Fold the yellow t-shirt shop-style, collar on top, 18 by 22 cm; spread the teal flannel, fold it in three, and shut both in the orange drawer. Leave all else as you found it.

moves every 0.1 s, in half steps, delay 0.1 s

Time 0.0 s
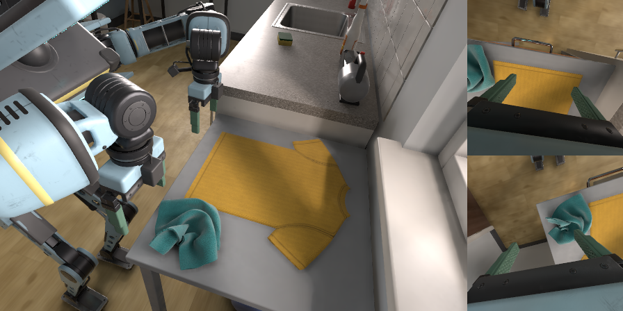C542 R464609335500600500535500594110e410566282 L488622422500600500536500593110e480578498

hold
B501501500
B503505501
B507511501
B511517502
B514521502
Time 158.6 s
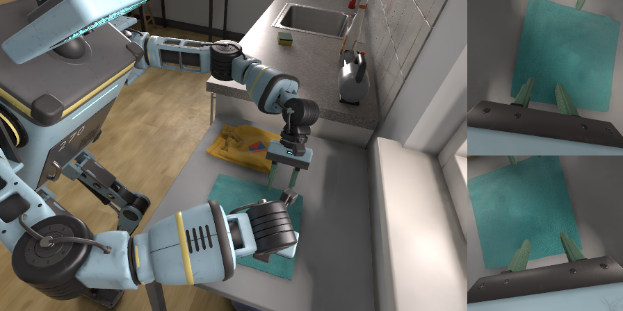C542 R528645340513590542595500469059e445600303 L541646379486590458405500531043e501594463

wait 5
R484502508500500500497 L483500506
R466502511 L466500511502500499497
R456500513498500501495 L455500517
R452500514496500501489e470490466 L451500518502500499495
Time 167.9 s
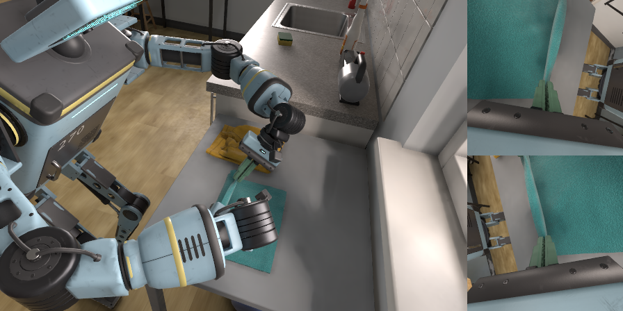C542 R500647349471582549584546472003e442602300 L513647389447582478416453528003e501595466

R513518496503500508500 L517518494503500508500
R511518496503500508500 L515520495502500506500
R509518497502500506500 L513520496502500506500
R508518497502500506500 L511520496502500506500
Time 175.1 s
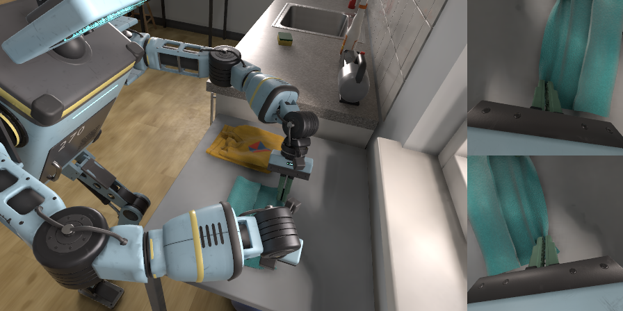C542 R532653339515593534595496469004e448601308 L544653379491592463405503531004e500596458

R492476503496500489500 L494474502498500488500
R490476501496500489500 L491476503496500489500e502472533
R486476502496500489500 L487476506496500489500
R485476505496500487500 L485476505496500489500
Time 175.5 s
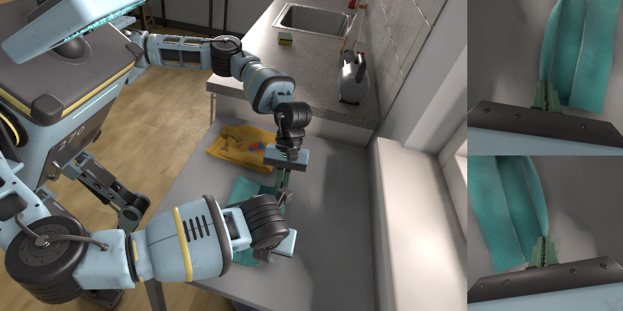C542 R530648339522592532594489469004e444599302 L543649379499592461406512531004e501591465

R485480505496500487500 L483480506496500487500
R483484506496500487500 L484482508496500487500
R481486506496498487500 L482486508496500487500
R481488506496498487500 L481488506496500487500
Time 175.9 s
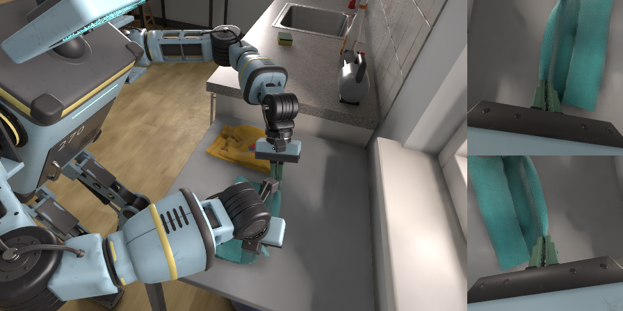C542 R526644340532590529592477469004e439597295 L539644380508590458407523530004e501586472

R481490506496500487500e475488477 L479490507495500485500
R479492507495500485500 L479492507495500485500
R477494508495500485500 L480494509496500487500
R477494508496500487500 L479494507496500487500e494476521
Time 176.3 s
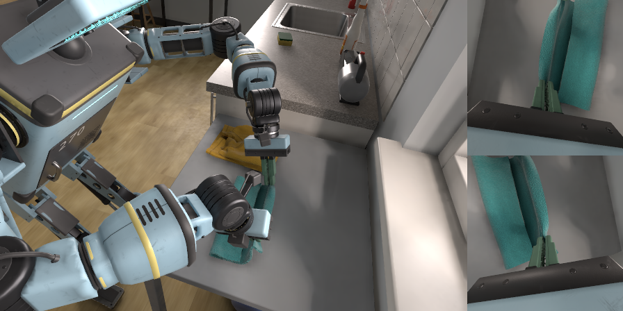C542 R522642342541587526589466471004e433595290 L534642382518587455410534529004e500583479

R477496508496500487500 L477498508496500487500e494478521
R477500508495500485500 L475500508496500487500
R477506508494500487500 L475504508496502487500
R477508508496500487500 L477508508496502487500
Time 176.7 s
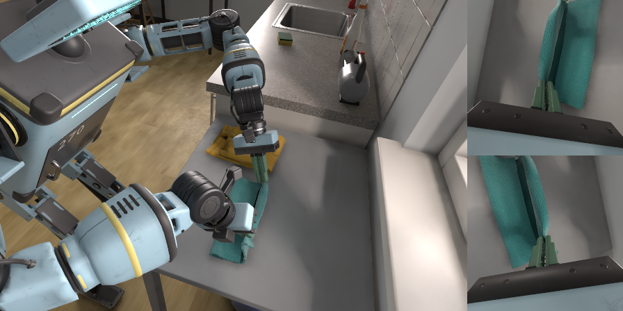C542 R517641343551583523585456472004e428595286 L529641383527583452414544528004e499579484

R477510508496500487500 L479510507496500487500
R479514507496500487500 L477512508496500487500
R480514504496500489500 L479514507496500487500
R481516506496500489500 L482516508496500489500
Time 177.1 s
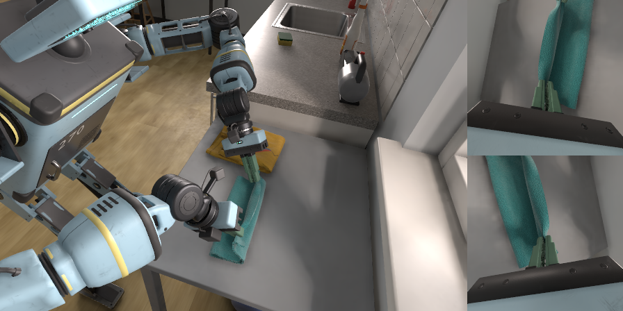C542 R512643345559578520580447473004e423597283 L524643385535578449420553527004e498579487

R483518506494500489500 L483518506498500488500
R483520506494500489500 L485520505499498490500e502512506
R485518505497500491500 L487520504497498491500e503516501
R487518504497500492500e492508496 L487518504497500491500e502518506
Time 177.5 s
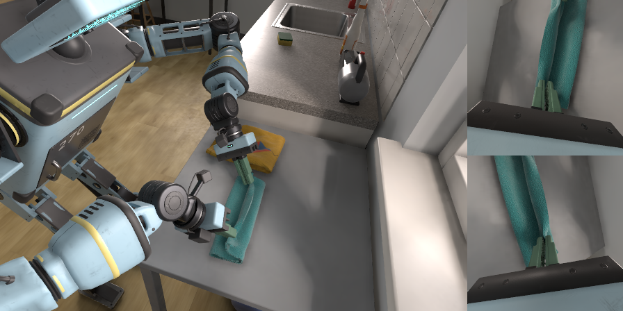C542 R509647346565574518576440475004e420600281 L521648386541574447424560525004e499582489

R494510502498500494500e492506496
Re497504499
hold
hold
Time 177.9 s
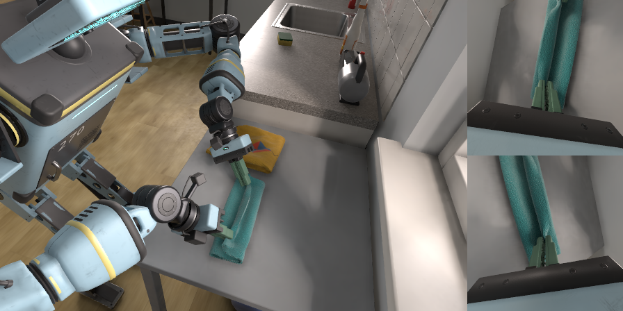C542 R508649346567572517574437476004e419602281 L520649387544572446426563524004e499584489

L500500500
R498500501
R496504501 L496504501499500498500
R496506501499500498500 L494506502
R494508502499500496500 L494508502499500496500
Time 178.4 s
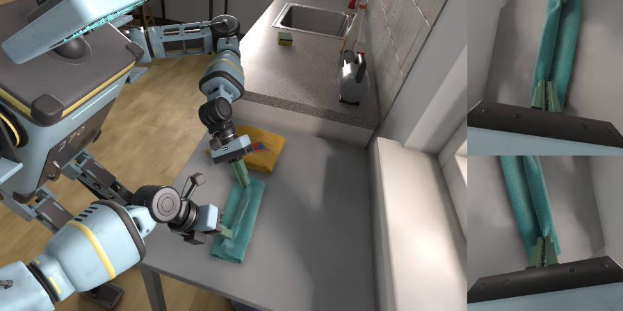C542 R507650347567572517574437476004e419602280 L519650387544572446426563524004e499585489

R494510502499500496500 L492508503
R494510502499500496500 L492510503499500496500
R494508502499500498509 L494508502499500498509
R492504503 L492504503
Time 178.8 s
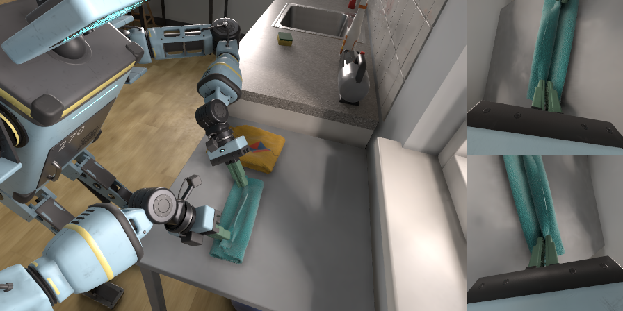C542 R506651347569570517572435476007e418604280 L518652387546570446428565524004e499587490

R492500503501500504509 L491498503501500504518
R491496503503500508500 L491496503503500508500
R491496503504500511500 L489496504504500511500
R487496504505500515500 L487496504505500515500
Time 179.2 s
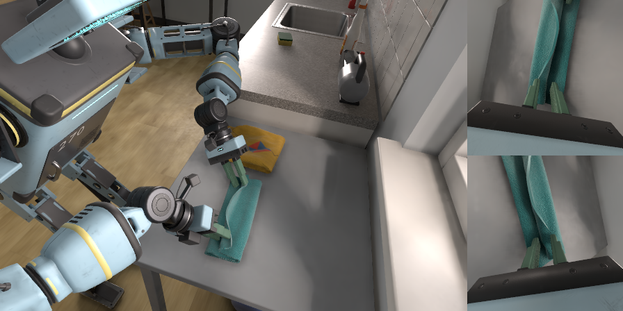C542 R504651348567573518574438475022e418603280 L516651388543573447426562524022e499587490

R483498506506500519500e503494501 L485498505506500519500e497474497
R481498506507500521500e505480503 L483498506507500521500e494472494
R483496506508500523503 L483496506508500523503
R489494504508500525500 L485496505508500525500
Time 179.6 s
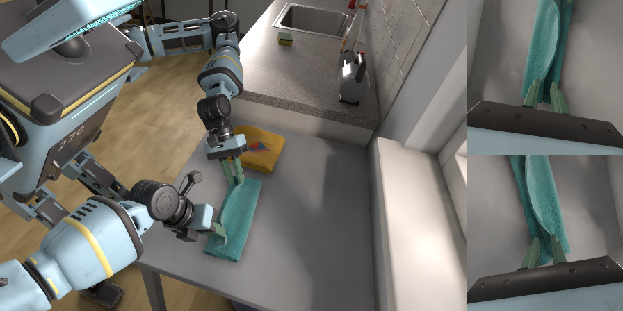C542 R501651349556580521582450473022e418601280 L512651389532580450418550527022e499582490

R491494503509500527505 L491492503509500527505
R492490503509500527500 L492490503509500527500
R492486503509500527500 L492488503509500527500
R494484502509500527500 L494486502509500528500
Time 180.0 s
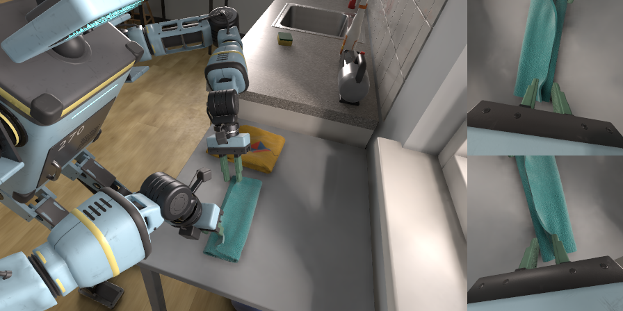C542 R498649349539588526590469470027e421597281 L510649390516588455410532529027e498579489

R496484501509500527505 L496484501509500528505
R504482499509500527500 L502482499509500527500
R512480498508500525500 L509480497508500523500
R515480495507500521500 L515480495507500521500
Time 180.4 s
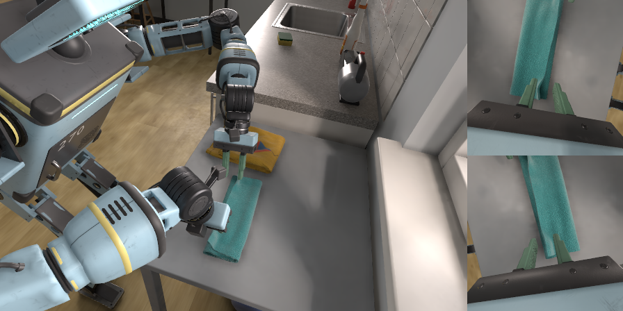C542 R498645349521592532594489469032e425595284 L510645390498592461406511531032e499579487

R515482495508500516500 L515484495506500519500
R509488497506500511500 L509490495504500511500
R504498499501500504503 L504496499501500504503
L500500500
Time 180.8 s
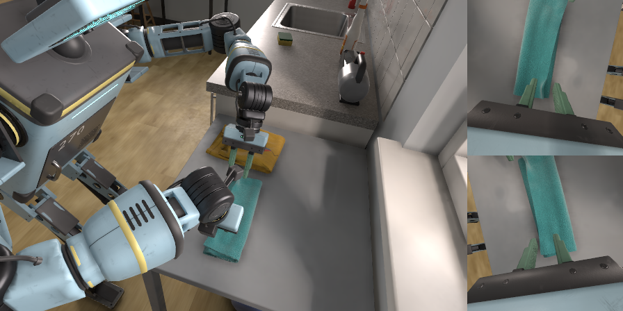C542 R501642349511592536595501469032e430594287 L513642389488593464405499531032e499581483

R500500500
hold
hold
R504500505 L503498509502490499500
R506500511 L506498519504480501505e494480515
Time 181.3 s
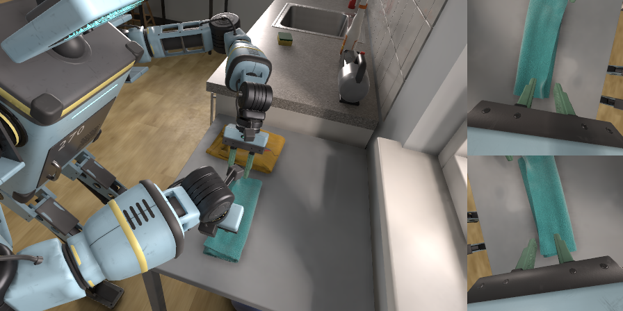C542 R501642349512593536595500469035e430594287 L513642389488593465405499530035e499581483

R508502512 L509496527506476500500
R508502512 L509496528506474500508
R509502514 L509498528508470499500
R509500516500500500503 L510500530509468501504
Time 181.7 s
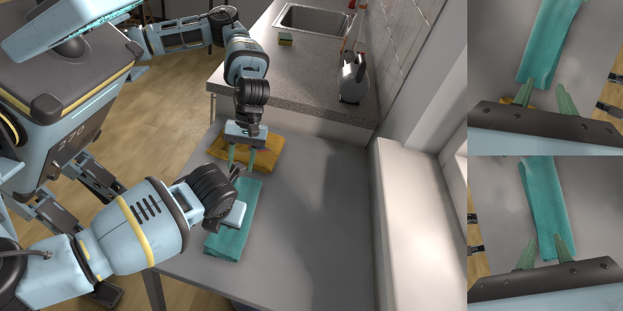C542 R503642351512593536595500469035e432594289 L514642395495594467401499512044e498577486

R509502516 L511498534509468501500
R509502516 L512500536509466501505
R510502518e512492511 L512498536508466499500
R511502515 L513500538509464501505
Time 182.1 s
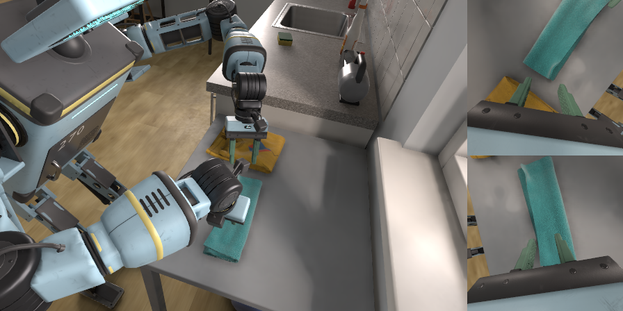C542 R505643355511593536595500469038e435594291 L517641402501596473401498487053e497573490

R512502517 L513500540511464501500e490478514
R510504518500500500503 L513502540511464501505e490478509
R509504516 L515500539509462501500e491482511
R509504516 L515500539508462504505
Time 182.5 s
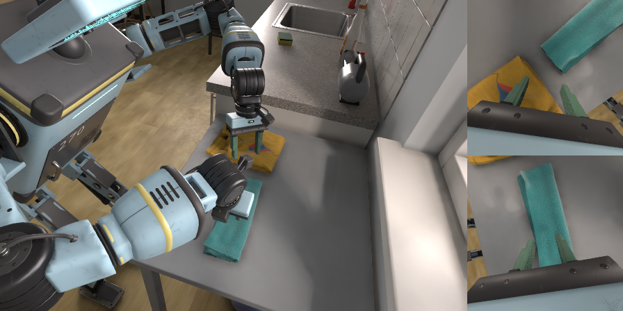C542 R507643359511593536595500469041e437594294 L520642410507598481408499461063e495569493

R510504518 L513502540508462506500
R509506516 L513506540509462508505
R509506516 L513506540506464506500e499508515
R509506516500500500503 L513506540506464506505e499518523
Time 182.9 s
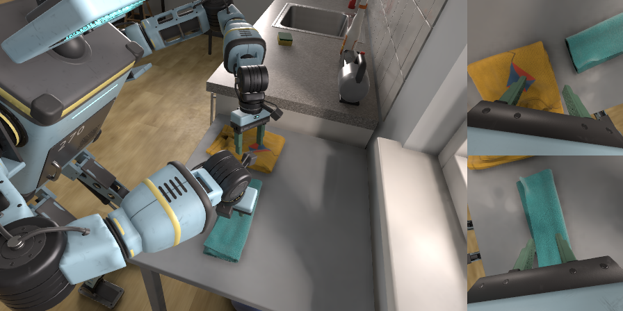C542 R509644362511593536595500469041e440594297 L522642418508599487421498439073e493568495

R509506516 L513508540506466506500
R509508514 L512512536506466506505
R508510512 L511512534506468506500
R508510512 L511510534506468506504
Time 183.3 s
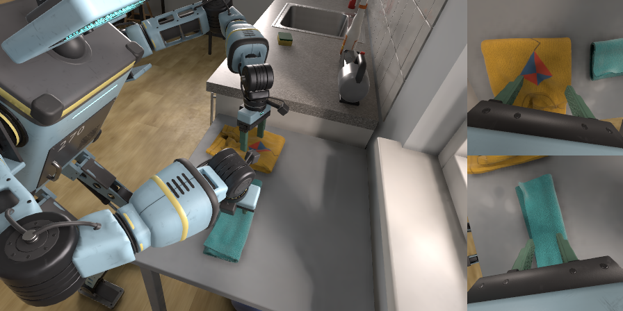C542 R511646365511593536595500469044e442595300 L525644427505600494442498419083e493570499

R508510512 L511510534504470507500
R508510512500500500503 L511510532504472505503
R506510511 L509512528506474504500
R503508509 L508508525506478504500
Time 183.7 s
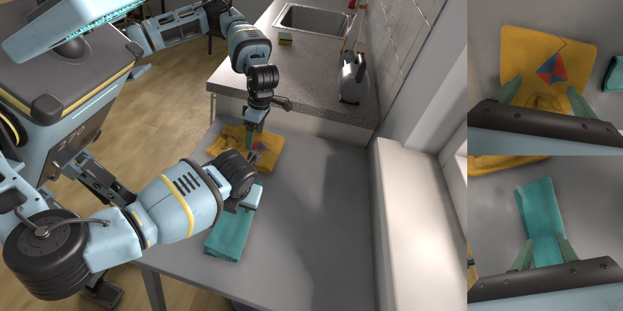C542 R513648368511593536595500469047e444596302 L528646434501600498461499408090e493571502

L504506513503488503500
L501502504500496500500
L500500500
hold
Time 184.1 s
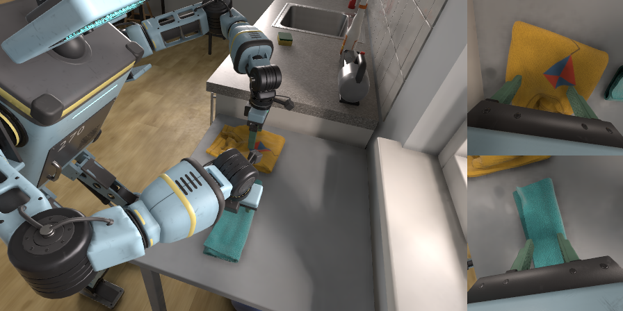C542 R513649369511593536595500469047e445596303 L528647437500600500469500405090e493572502

hold
R502500499
hold
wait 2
R500504500 L500506500
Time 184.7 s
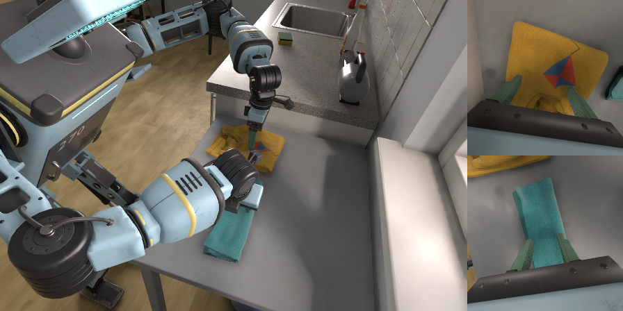C542 R513649369511593536595500469047e445596303 L529647437500600500469500405090e493572502

R500508500 L499512498
R500510500 L499516498
R500512500 L499516498
R500512500 L500518500
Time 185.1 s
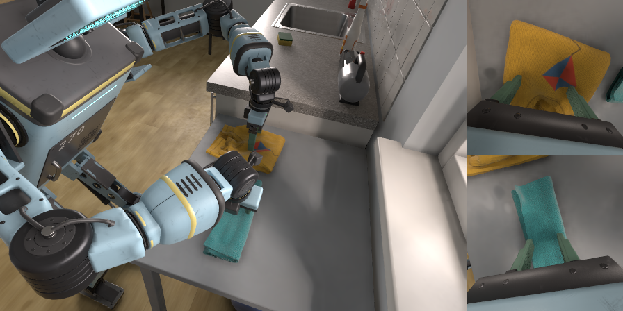C542 R513650369511593536595500469047e445597303 L528650436500600500469500405090e493573502

R500512500 L500518500
R502512499499500498497 L499518498
R502512499500500500509 L499518498
R500510500 L497516499
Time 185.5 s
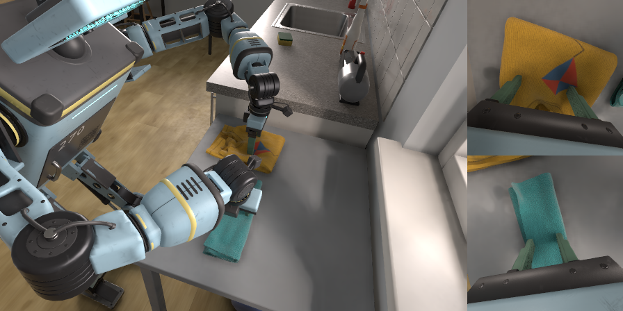C542 R513653369512593536595500469045e445598303 L528654436500600500469500405090e494575501

R500510500 L500514500
hold
L500506500
hold
hold
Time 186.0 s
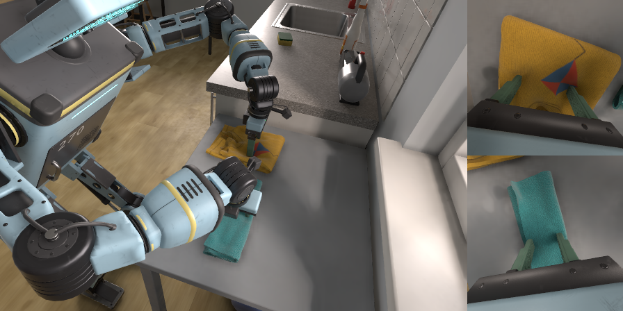C542 R513654369512593536595500469046e445599303 L528655436500600500469500405090e494576501

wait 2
R492504496 L499506496501510502500
R483504493 L497506492501522502500
R479504492 L497506491500528500500
R477504493 L497506492500528500500
